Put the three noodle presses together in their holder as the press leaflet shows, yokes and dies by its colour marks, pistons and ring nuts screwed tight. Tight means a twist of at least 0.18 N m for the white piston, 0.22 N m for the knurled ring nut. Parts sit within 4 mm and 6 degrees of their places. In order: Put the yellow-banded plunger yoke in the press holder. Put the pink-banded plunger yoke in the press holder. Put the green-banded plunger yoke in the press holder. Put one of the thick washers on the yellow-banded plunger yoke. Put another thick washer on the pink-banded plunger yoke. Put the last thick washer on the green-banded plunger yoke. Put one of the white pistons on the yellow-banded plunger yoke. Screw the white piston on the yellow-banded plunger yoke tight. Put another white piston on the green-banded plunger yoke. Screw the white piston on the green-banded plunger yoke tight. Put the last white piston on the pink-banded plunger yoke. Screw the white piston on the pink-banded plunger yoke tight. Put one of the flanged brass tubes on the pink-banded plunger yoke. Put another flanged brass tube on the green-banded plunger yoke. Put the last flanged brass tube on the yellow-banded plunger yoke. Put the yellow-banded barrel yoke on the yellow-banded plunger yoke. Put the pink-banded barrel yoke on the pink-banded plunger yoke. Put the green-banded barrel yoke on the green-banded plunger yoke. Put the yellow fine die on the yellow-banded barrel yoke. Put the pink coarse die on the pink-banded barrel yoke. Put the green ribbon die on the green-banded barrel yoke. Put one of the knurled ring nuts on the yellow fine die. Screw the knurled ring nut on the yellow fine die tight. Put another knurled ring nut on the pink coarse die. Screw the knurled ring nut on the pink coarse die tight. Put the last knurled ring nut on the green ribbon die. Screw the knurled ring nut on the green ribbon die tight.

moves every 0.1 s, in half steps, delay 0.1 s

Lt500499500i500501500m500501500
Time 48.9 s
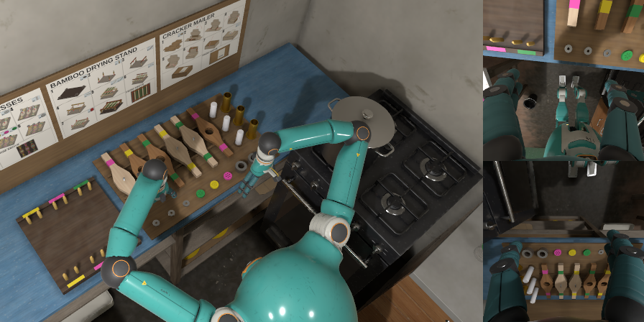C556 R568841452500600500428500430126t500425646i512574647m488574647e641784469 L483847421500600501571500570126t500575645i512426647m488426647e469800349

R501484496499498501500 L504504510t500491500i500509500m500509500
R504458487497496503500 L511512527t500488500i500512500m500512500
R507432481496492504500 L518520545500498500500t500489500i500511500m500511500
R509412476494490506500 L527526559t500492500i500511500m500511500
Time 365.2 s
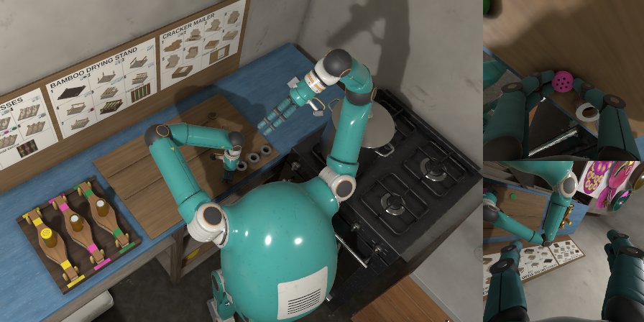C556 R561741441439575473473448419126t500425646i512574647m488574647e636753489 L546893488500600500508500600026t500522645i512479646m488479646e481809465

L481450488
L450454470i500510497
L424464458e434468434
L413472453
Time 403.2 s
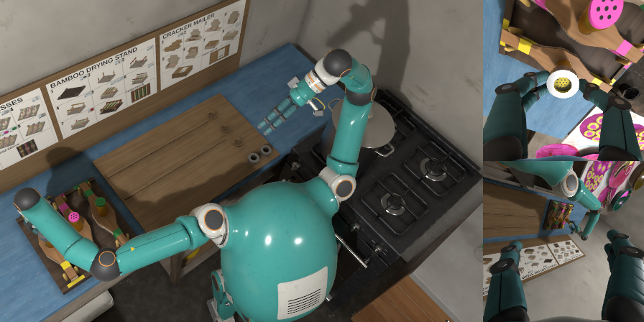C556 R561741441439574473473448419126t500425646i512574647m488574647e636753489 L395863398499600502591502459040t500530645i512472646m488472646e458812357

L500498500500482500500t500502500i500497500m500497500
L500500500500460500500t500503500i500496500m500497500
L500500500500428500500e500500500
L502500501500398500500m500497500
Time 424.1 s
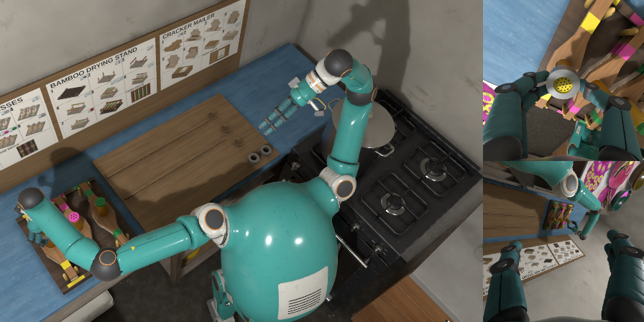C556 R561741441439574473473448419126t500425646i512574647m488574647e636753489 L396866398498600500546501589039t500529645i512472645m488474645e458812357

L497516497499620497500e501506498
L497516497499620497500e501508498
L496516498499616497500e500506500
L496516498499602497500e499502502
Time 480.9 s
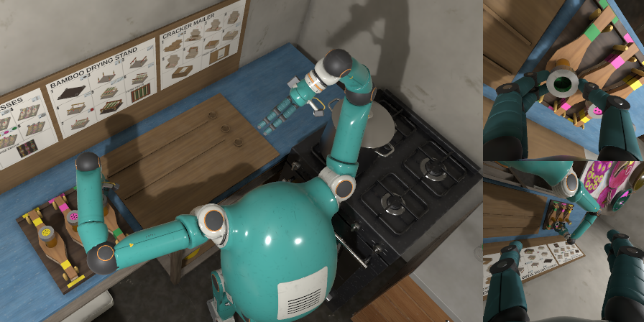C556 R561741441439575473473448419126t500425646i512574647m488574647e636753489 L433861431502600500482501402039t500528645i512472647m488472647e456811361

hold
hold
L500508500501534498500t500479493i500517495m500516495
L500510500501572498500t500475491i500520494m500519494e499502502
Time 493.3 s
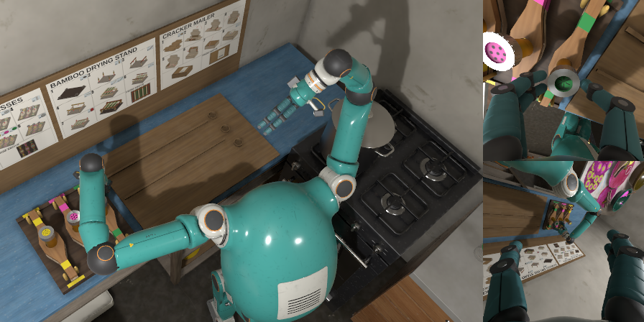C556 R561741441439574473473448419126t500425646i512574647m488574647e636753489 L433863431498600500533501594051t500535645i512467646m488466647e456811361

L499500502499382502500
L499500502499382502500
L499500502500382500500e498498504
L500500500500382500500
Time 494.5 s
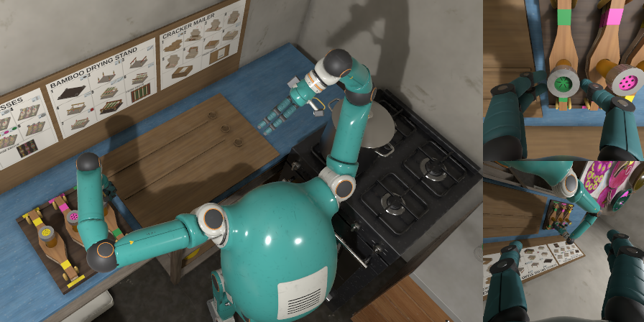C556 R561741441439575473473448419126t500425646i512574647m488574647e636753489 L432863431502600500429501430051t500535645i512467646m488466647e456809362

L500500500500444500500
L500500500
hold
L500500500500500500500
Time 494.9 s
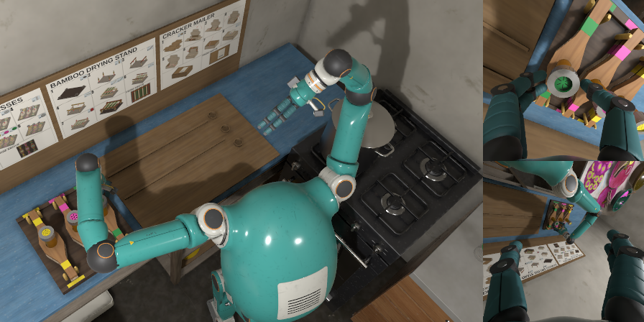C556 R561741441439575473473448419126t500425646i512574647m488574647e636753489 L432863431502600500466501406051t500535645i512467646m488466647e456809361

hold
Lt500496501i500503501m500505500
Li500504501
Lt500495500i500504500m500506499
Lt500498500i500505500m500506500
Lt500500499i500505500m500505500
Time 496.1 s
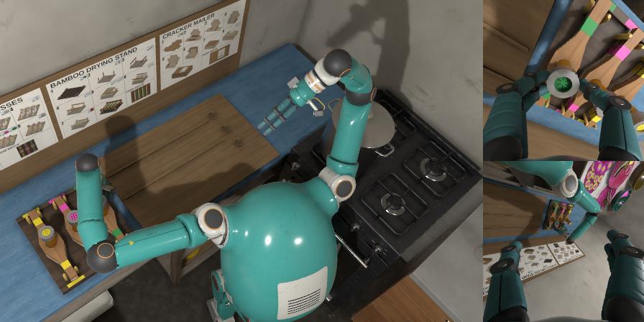C556 R561741441439575473473448419126t500425646i512574647m488574647e636753489 L432863431502600500465501406039t500529645i512472646m488473646e456809361

L502508501500572500500m500520494
L502510501500602500500e497508503
L503512499498616499500
L503510499499618497500
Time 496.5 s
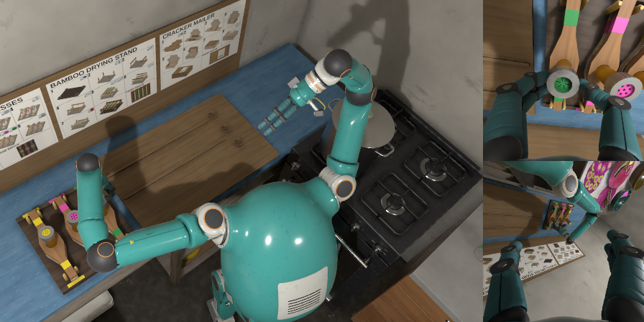C556 R561741441439574473473448419126t500425646i512574647m488574647e636753489 L432864431501600500424501435039t500529645i512473646m488474646e456809362

L503510499499620497500e499502502
L503510499500620500500e500506500
L503510497500618500500e501506498
L502510496499618497500e501502498
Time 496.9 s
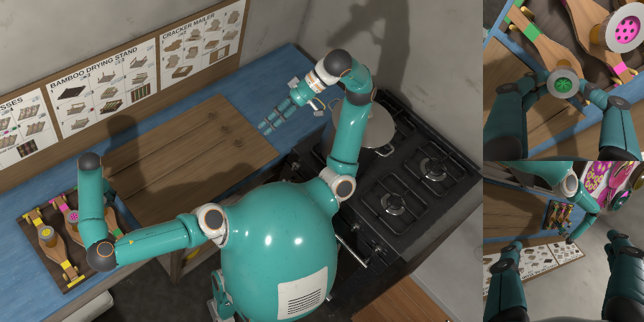C556 R561741441439574473473448419126t500425646i512574647m488574647e636753489 L432864432500600499402500519039t500529645i512473646m488474646e455809362

L502510496499618497500e501502498
L502510496498618499500e502504496
L502510496498620499500e502504496
L502510496498618499500e503506493
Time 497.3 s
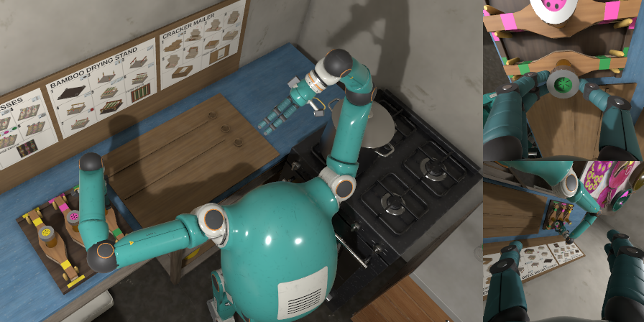C556 R561741441439574473473448419126t500425646i512574647m488574647e636753489 L433864432498600499454500589039t500529645i512473646m488474646e456810362

L500510496499618497500e503506493
L500510496499620497500e503506493
L500510496500618500500e503506493
L500510496500618500500e503506493
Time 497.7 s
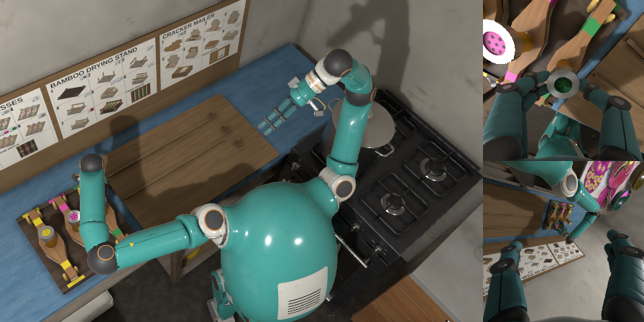C556 R561741441439574473473448419126t500425646i512574647m488574647e636753488 L433864431498600500541501591039t500529645i512473646m488474646e456811361

L498510495498618499500e502504496
L497510497498618499500e501504498
L497510497498618499500e501504498
L497510497498618499500e499508497
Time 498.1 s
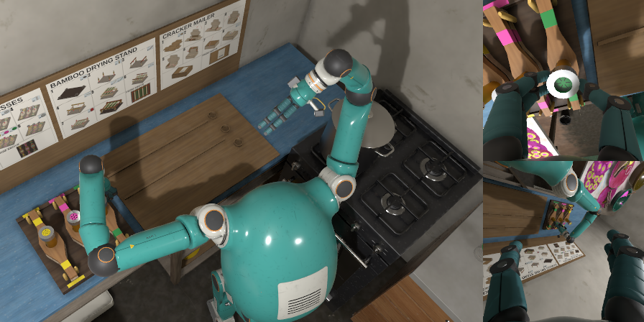C556 R561741441439574473473448419126t500425646i512574647m488574647e636753489 L433864431498600502597501525039t500529645i512473646m488474646e456812360

L497510497498620499500e498508499
L498510499501618498500
L498510499501610498500
L498510499498596499500e499502502
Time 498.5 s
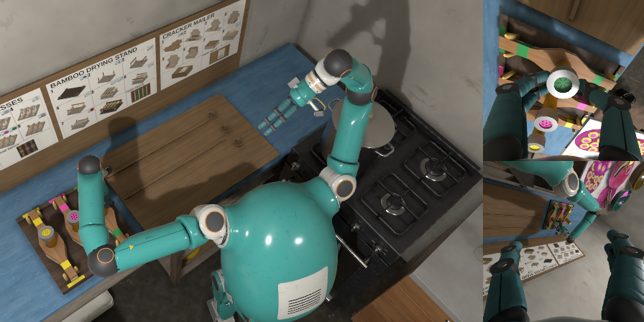C556 R561741441439574473473448419126t500425646i512574647m488574647e636753489 L432864431500600503580501440039t500529645i512473646m488474646e456813360

L498510499498560499500
hold
hold
L499510497500500500500
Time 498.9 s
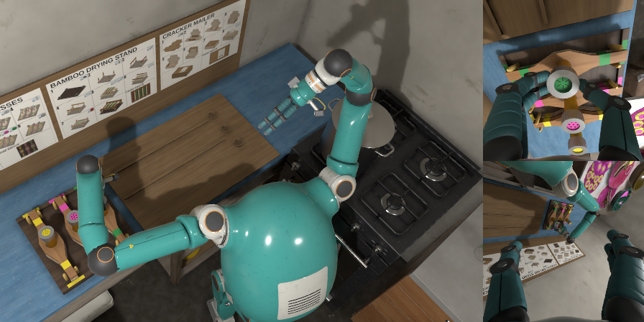C556 R561741441439574473473448419126t500425646i512574647m488574647e636753489 L432864431501600502546501411039t500529645i512473646m488474646e456813360

hold
L498508499t500481494i500514497m500515496
L498502499t500493498i500505499m500505499
L499498497t500501500i500499500m500499500
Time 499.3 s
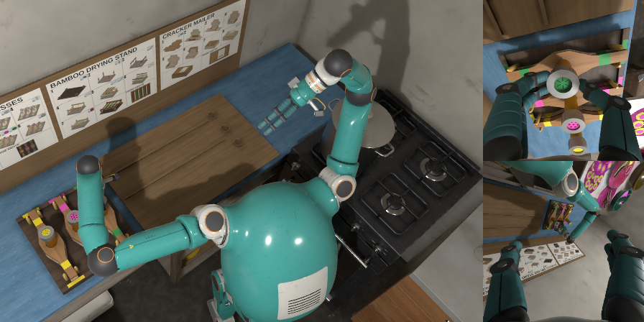C556 R561741441439574473473448419126t500425646i512574647m488574647e636753489 L432864431501600502545501411039t500529645i512473646m488474646e456813360

L501498498500498500500t500502500i500498500m500498500
L500498500500494500500t500503500i500497500m500497500
L500498500500482500500t500503500i500497500m500497500
L500500500500462500500i500497500
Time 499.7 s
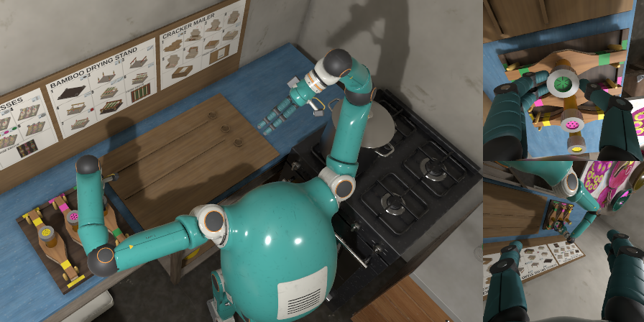C556 R561741441439575473473448419126t500425646i512574647m488574647e636753489 L432864431501600502547501412045t500532645i512470646m488471646e456813360

L500500500500428500500m500497500
L502500501500398500500t500501500e501500498
L503500499499384502500m500498500
L501500498500384500500i500499500e501500498
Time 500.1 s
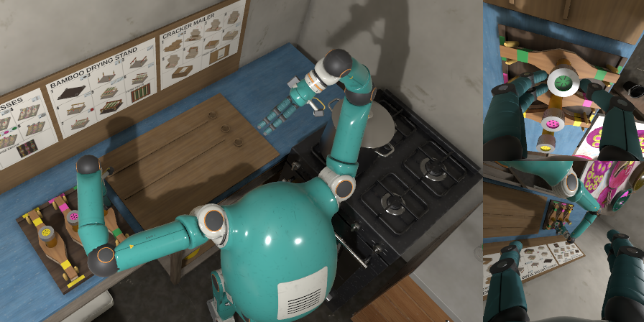C556 R561741441439575473473448419126t500425646i512574647m488574647e636753488 L432863431500600502585501447050t500534645i512467646m488468646e456812360

L500502500500384500500
L502500501500382500500e499498502
L502500501500382500500
L500500500500382500500e498498504
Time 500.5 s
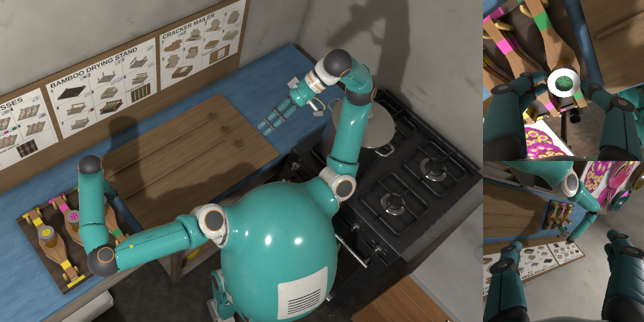C556 R561741441439575473473448419126t500425646i512574647m488574647e636753489 L432863431499600502595501533051t500534645i512467646m488467646e456812360

L502502501499382502500
L502500501499382502500e498498506
L500500500500382500500
L499500502500382500500
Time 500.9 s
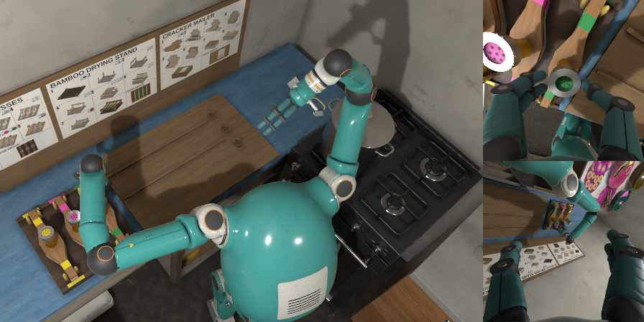C556 R561741441439574473473448419126t500425646i512574647m488574647e636753489 L433863431498600500533501594051t500534645i512467646m488467646e456811360

L499500502500382500500e497496507
L499500502500382500500
L500500500500384500500
L500500500500384500500e498500504
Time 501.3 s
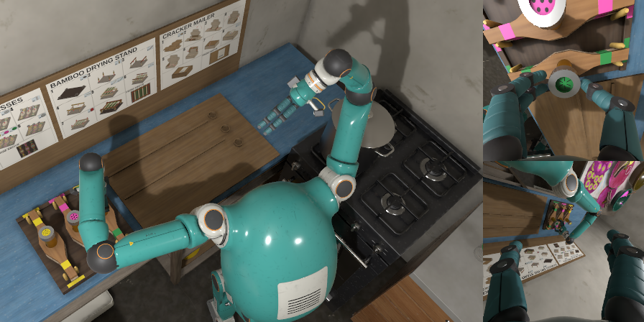C556 R561741441439574473473448419126t500425646i512574647m488574647e636753489 L433863431499600499447501585051t500534645i512467646m488467646e456810362

L499500502500382500500
L497500501500382500500
L498502499499382502500e499498502
L500502500499382502500
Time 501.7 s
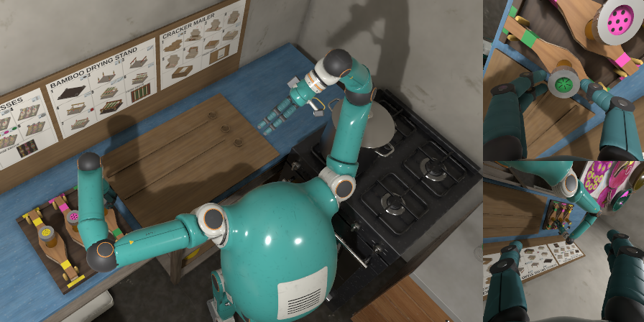C556 R561741441439575473473448419126t500425646i512574647m488574647e636753489 L432863431501600499401501512051t500534645i512467646m488467646e456809362

L500500500500382500500e500502500
L498500499500384500500
L498500499500392500500
L500500500500410500500e502500496
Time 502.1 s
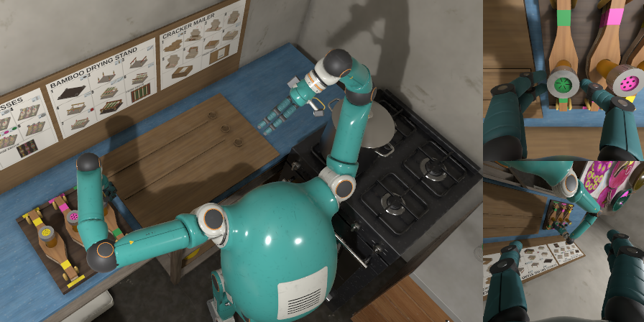C556 R561741441439574473473448419126t500425646i512574647m488574647e636753489 L432864431502600499429501430051t500534645i512467646m488467646e456809362

L500500500500446500500
hold
hold
L500500500500500500500
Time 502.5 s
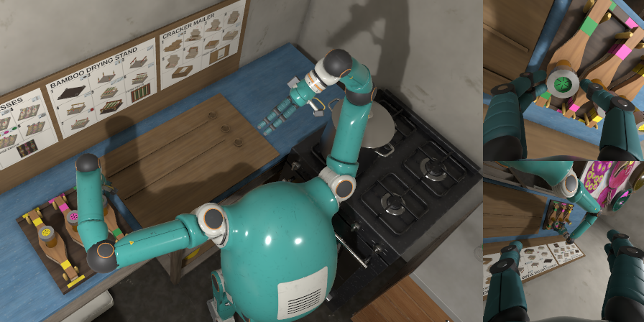C556 R561741441439575473473448419126t500425646i512574647m488574647e636753489 L432864431502600500465501406051t500534645i512467646m488467646e456809361

hold
Lt500496500i500504500m500504500
Lm500505500
Lt500496500i500504500
Lt500496500i500504500m500505500
Lt500501500i500504500m500501500
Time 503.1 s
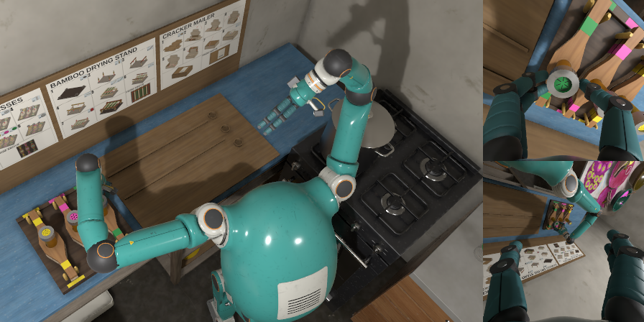C556 R561741441439575473473448419126t500425646i512574647m488574647e636753489 L432864431502600500465501406043t500531645i512470646m488471647e456809361

Lt500496500i500502500m500503500
Lt500486497i500509498m500510498
Lt500477493i500515496m500517496
L500500500500504500500t500475491i500518495m500519494
L500502500500518500500t500475491i500520495m500521494
L500506500500538500500i500520494
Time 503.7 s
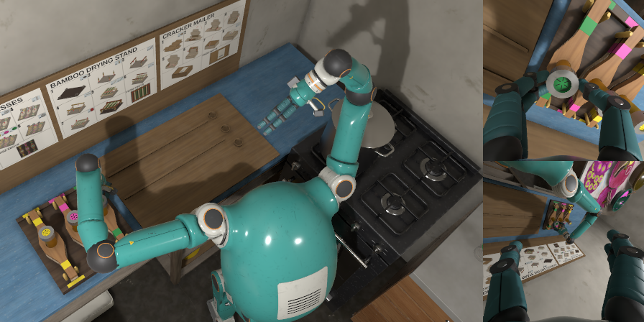C556 R561741441439575473473448419126t500425646i512574647m488574647e636753489 L432864431502600500462501408039t500528645i512472646m488472646e456809361

L502508501500572500500
L502512501500602500500e498502504
L503512499498614499500e497508503
L503510499498620499500e497508503
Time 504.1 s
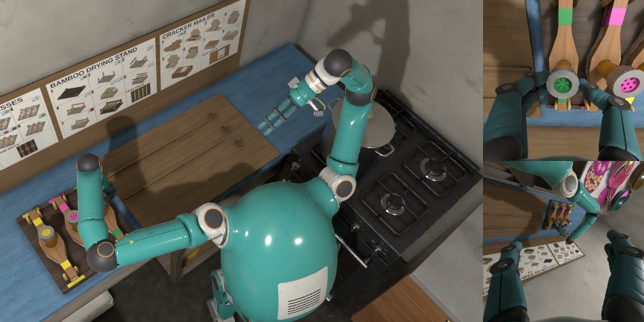C556 R561741441439574473473448419126t500425646i512574647m488574647e636753489 L432864431501600500416501445039t500529645i512473646m488473646e456808362

L503512499499620497500e499500502
L503510497499618497500e500502500
L503510497498618499500e501504498
L502510496500618500500e502504496
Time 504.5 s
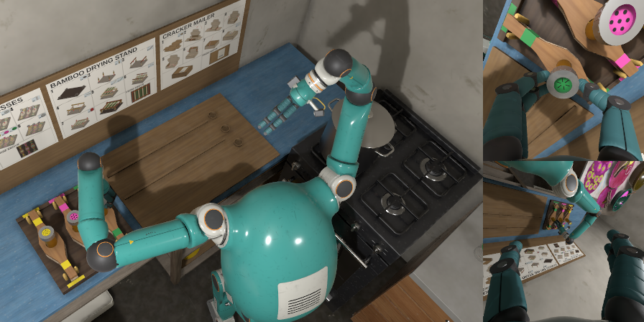C556 R561741441439574473473448419126t500425646i512574647m488574647e636753489 L432864432500600498405501532039t500529645i512473646m488473646e455809362

L502510496499618497500e502502494
L502510496499620497500e502502494
L500510494498618499500e503506493
L500510494500618500500e503508493
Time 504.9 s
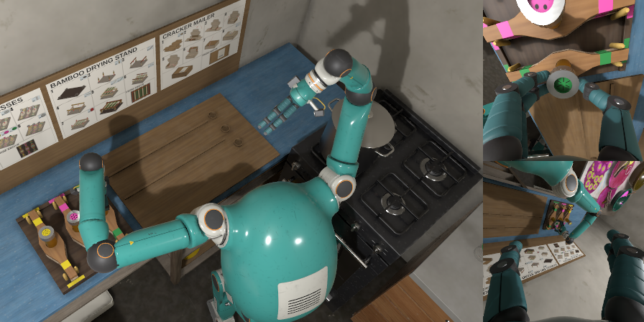C556 R561741441439574473473448419126t500425646i512574647m488574647e636753489 L433864432499600499465500594039t500529645i512473646m488473646e455810362

L500510494498618499500e503506493
L500510496498618499500e502504494
L498510495498620499500e502504494
L498510495498620499500e503504493
